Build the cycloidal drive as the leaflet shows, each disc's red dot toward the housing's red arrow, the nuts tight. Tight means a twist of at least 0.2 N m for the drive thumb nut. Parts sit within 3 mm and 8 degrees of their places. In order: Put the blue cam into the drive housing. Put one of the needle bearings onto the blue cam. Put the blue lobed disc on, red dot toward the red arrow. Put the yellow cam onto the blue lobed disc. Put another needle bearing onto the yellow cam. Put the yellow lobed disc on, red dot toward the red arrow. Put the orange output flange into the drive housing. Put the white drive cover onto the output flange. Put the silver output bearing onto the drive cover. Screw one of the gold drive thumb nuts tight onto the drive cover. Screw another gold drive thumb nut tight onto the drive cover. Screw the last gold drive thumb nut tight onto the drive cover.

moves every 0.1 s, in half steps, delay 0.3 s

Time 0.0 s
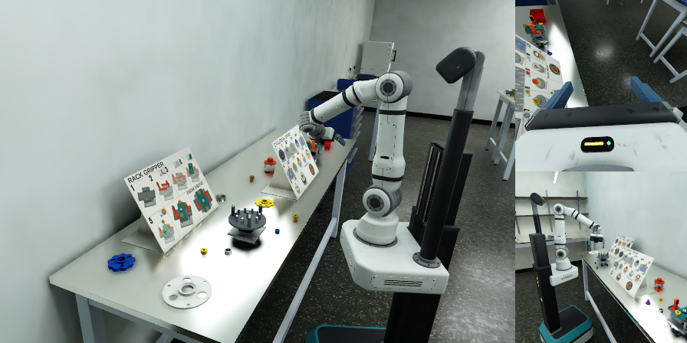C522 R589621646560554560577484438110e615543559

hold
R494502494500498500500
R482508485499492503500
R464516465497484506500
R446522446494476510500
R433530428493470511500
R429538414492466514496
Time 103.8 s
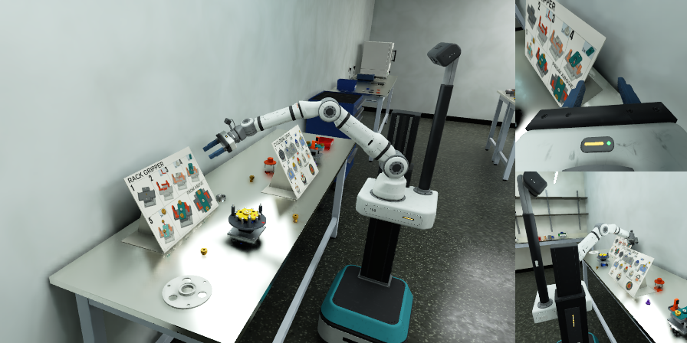C522 R447640648421550464449481584061e582585660

R534534595511500480505
R528526574509500482500
R521518549506500489500
R511508526505500493500
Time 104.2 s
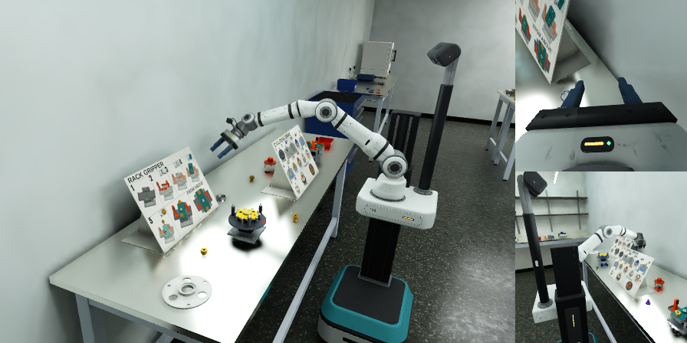C522 R454648671432564465443482580064e582587671

hold
hold
hold
hold
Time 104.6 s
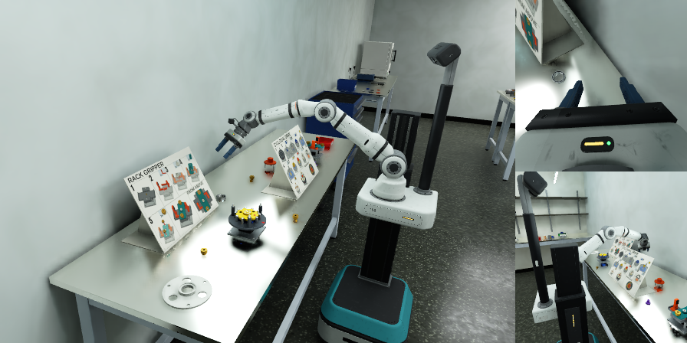C522 R459652683438572468441484579069e582589676

B498500500
B493500501
B486500502
B479500503
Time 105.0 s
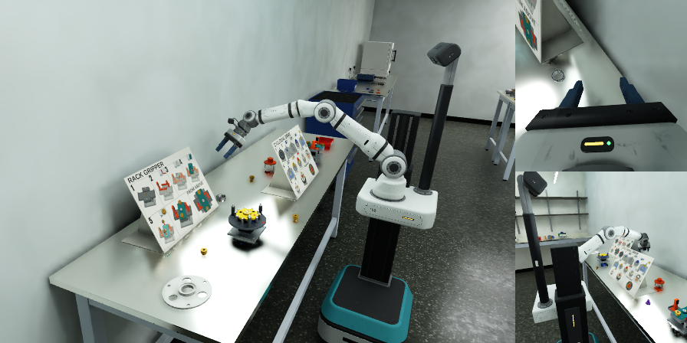C522 R459652683438572469441484579069e582589676

B472500504
B465500506
B460499508
B455499509
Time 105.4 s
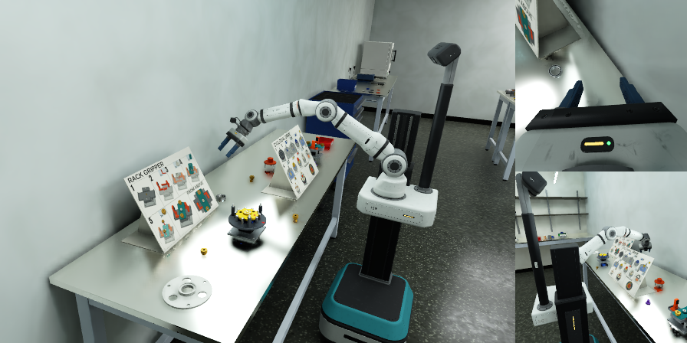C522 R462652689438572469441484579069e584589681

B450499509
B447499509
B445500509
B444499509
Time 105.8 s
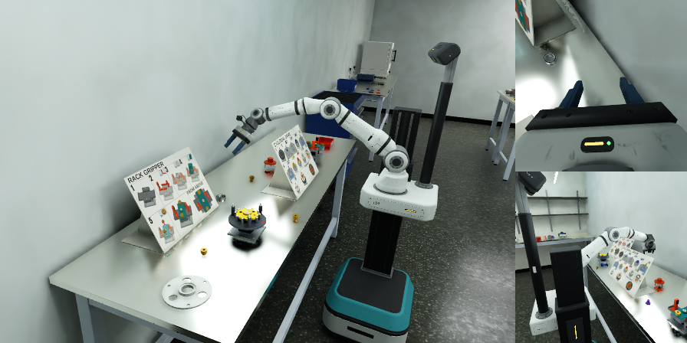C522 R469652703439572468440484578069e591589695

B445499510
B445499510
B447499509
B450499508
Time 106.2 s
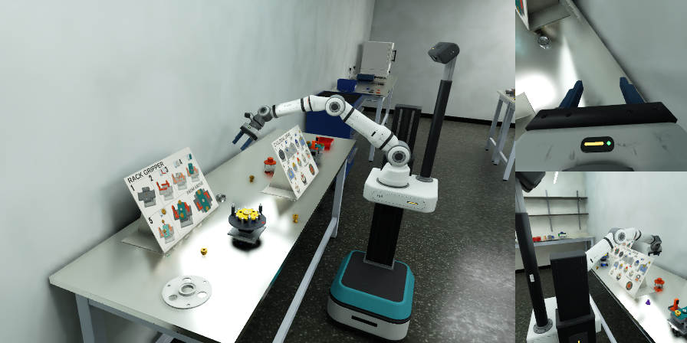C522 R479652720439572467439484577069e601589714

B454499507
B459499505
B465499504
B471499502
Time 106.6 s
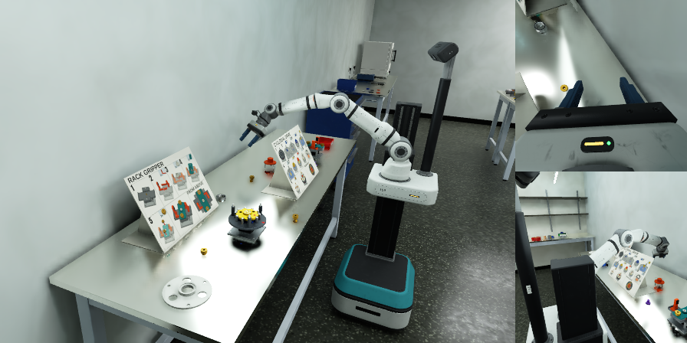C522 R487652736440572466437484576069e610589733

B477498501
B484498499
B492498498
hold
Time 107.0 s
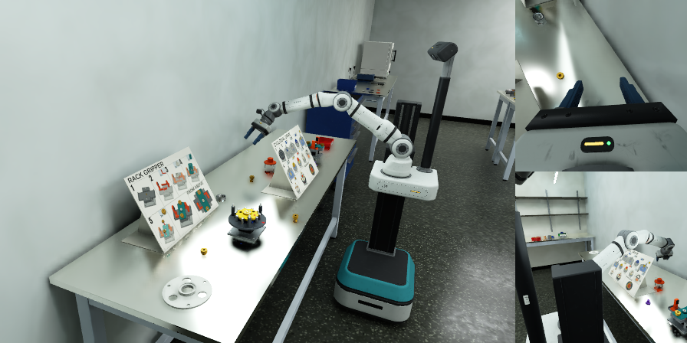C522 R493652746441572465436484575069e616589745

hold
hold
R502500502 B500500500
R509506509500500498500
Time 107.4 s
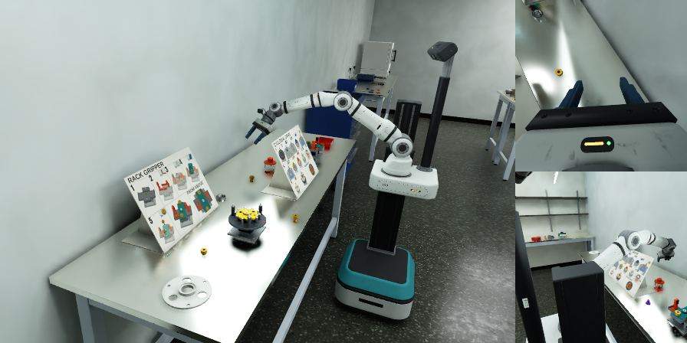C522 R494652748441572465436484575069e618589749

R519514524500498496500
R537524542499496494500
R553534558499494494500
R570540569497492492500
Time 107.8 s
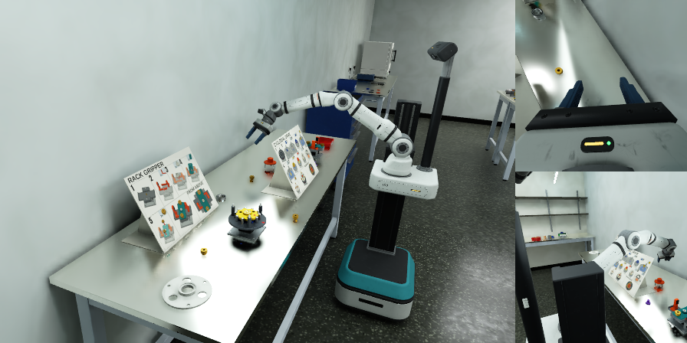C522 R495653749441573464435484575069e618589749

R578544572497492490500
R584542571495492491500
R590540566493492493500
R595536562493492495500
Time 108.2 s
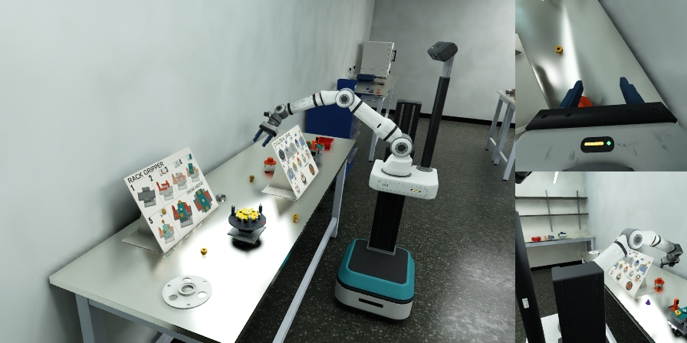C522 R508661762447575461431489572069e622586756

R597532556491492495500
R594526548492492497500
R583522541492494497500
R563516527492496499500
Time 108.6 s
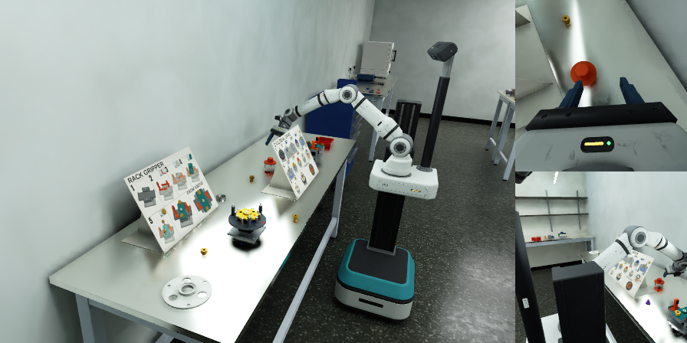C522 R527669775452575454427495568069e628582765

R540510516
R519504506
hold
hold
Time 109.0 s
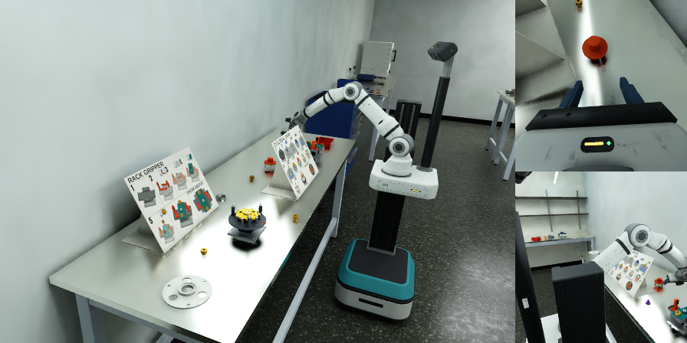C522 R543673782454572448425499566069e635578771

hold
R490502487500498500497
R479502472500498500495
R467506455
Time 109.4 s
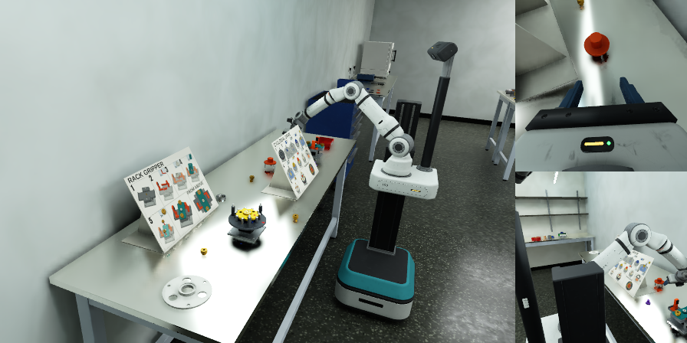C522 R545673783454572448425500566069e636578772

R458506444500500500495
R455506439
R453506437498500500497
R453508437
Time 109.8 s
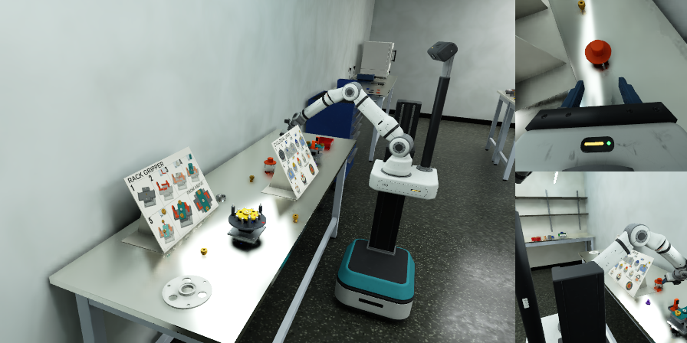C522 R540674776455572447424500565062e634579770

R455508439
R460510444
R467514453500500500495
R479522472
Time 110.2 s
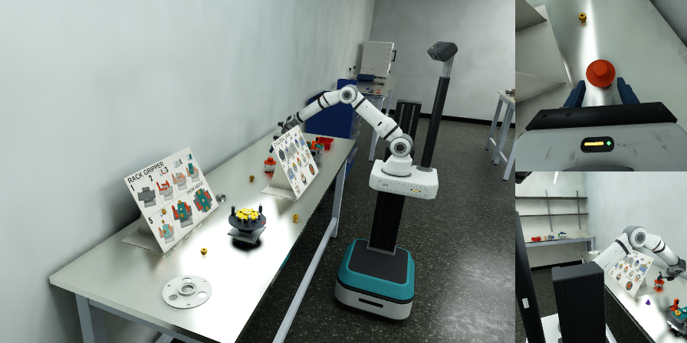C522 R529675763455572447424501565059e628582764

R491530489
R498530498
R500522500
hold
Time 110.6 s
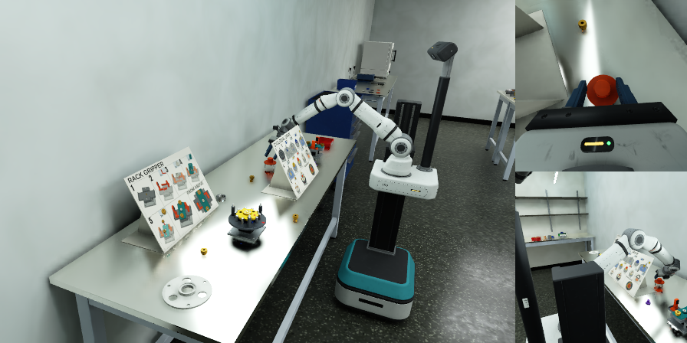C522 R523680755456572447424501565054e623586759

hold
hold
R500500500500500500460
R500500500500500500460
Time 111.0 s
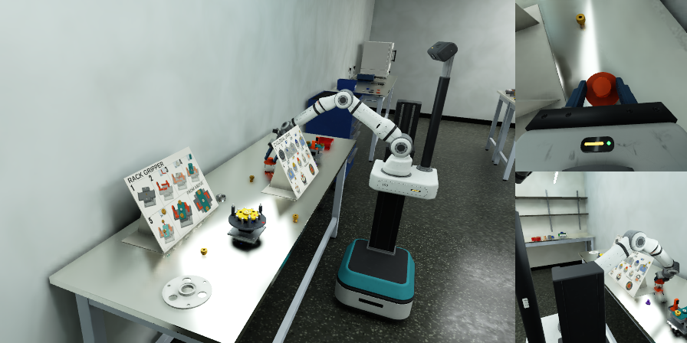C522 R523683755455572447424501565054e621588760

R500500500500500500460
R500500500500500500460
R500500500500500500465
hold
hold
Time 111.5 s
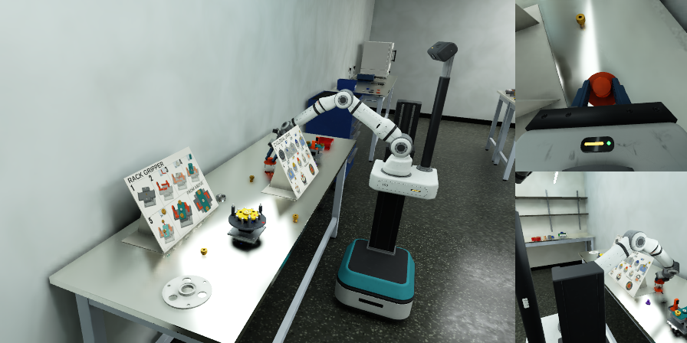C522 R523683755455572447424501565035e621588760

hold
R500492500
R498482500
R494458501
R486436500500502502500
R476410501500504502500
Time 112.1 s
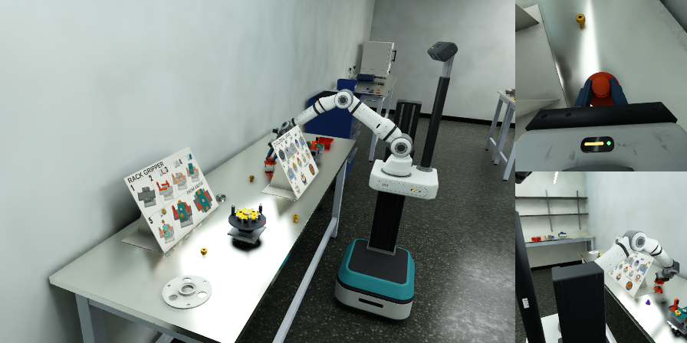C522 R523683755455572447424501565033e622588760

R468394502498506500500
R466382502498508500500
R468376502500508502500
R472372501500508502500
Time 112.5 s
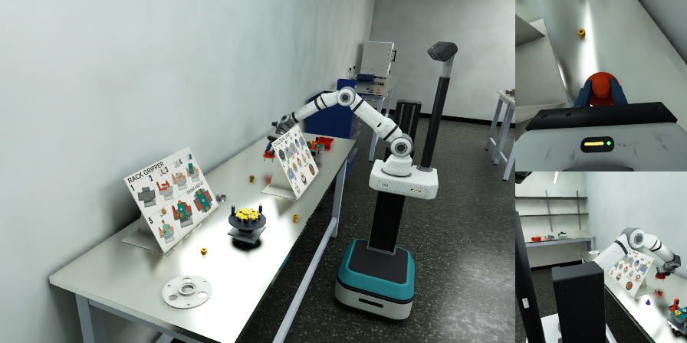C522 R520670755454572448425500566033e624584758

R478376500500510500500
R484384500500510500500
R490396499502510500500
R494422499500508500500
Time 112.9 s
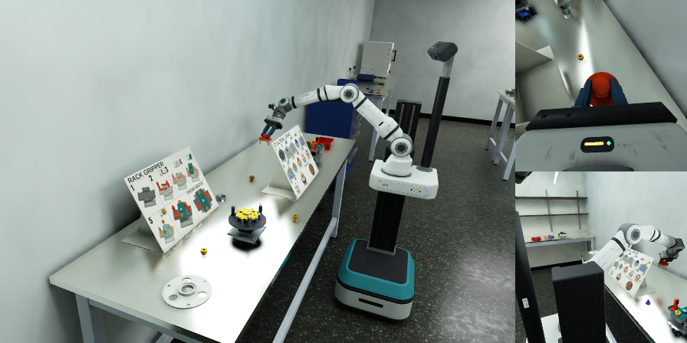C522 R513645756451571450429500570033e627579756

R498450498
R500478500500502500500
hold
hold
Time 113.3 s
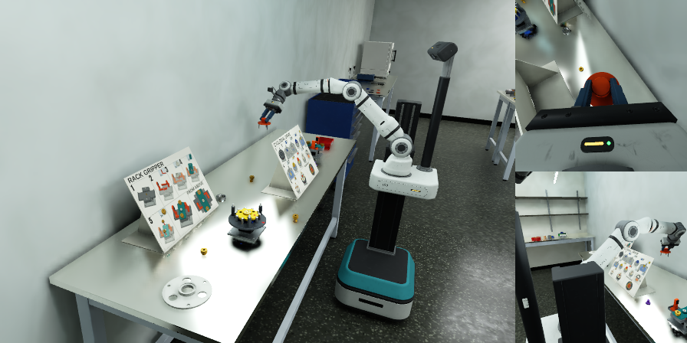C522 R511623756448572454434500575033e630576754

hold
hold
hold
B502500500
B506500500
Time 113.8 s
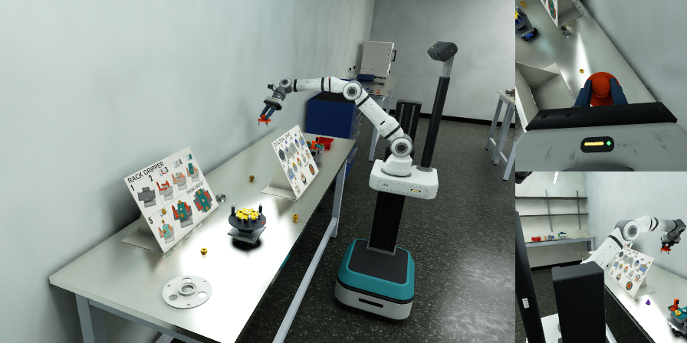C522 R511620756448572455434500575033e630575754

B510500500
B513500499
B517500499
B522500498
B526500498
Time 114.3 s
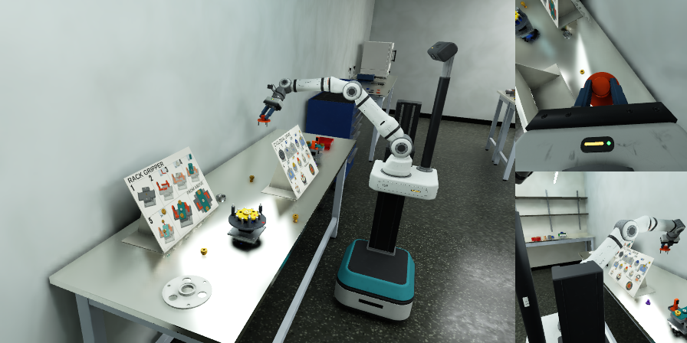C522 R510620754448572455434500575033e629575751

B530500497
B533500496
B536500496
B540500496
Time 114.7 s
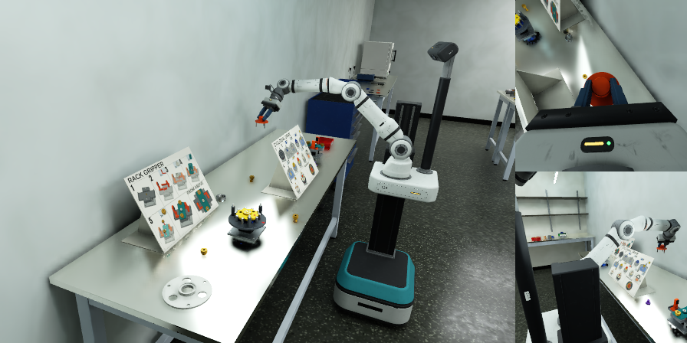C522 R506620745448572455434500575033e626575743

B543500496
B546500496
B549500496
B551500495
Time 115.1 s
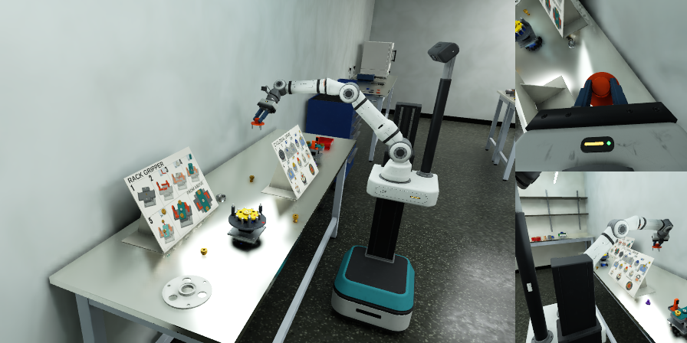C522 R501620733447572455435500576033e620575730

B553500495
B555500494
B557500494
B558500494
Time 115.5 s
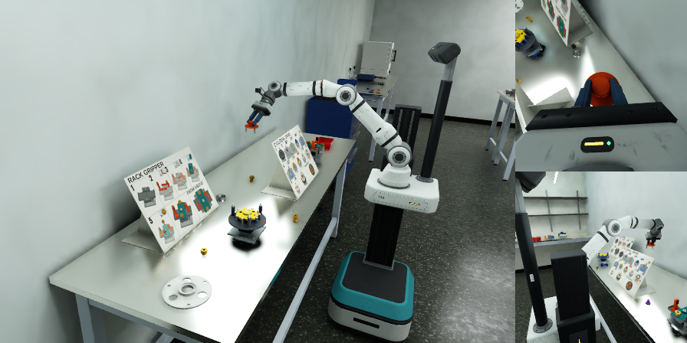C522 R493620715447572455435500576033e612575711

B559500493
B560500493
B561500493
B561499492
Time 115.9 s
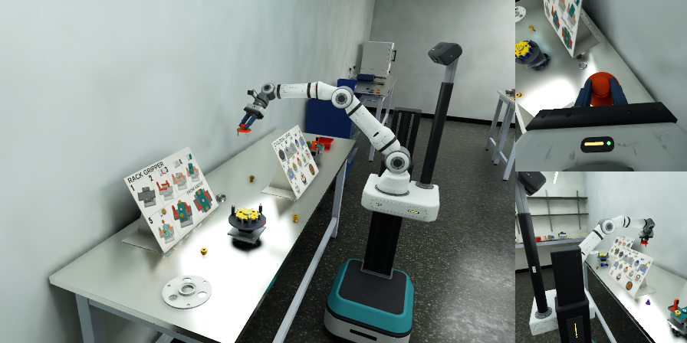C522 R483620694447572455436500577033e603575689

B561499492
B561499493
B561499494
B560499494
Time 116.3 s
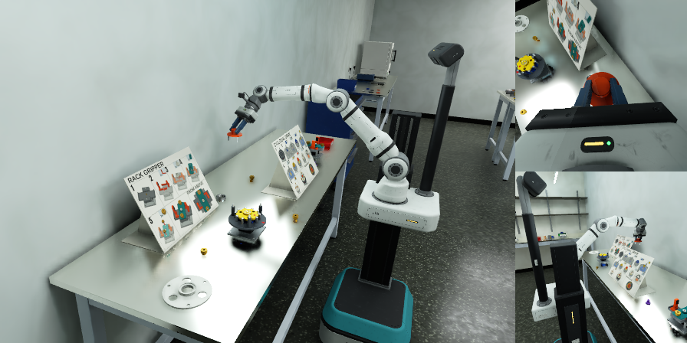C522 R473620672446572456436500577033e592575667

B558499494
B556499495
B555499495
B553499496
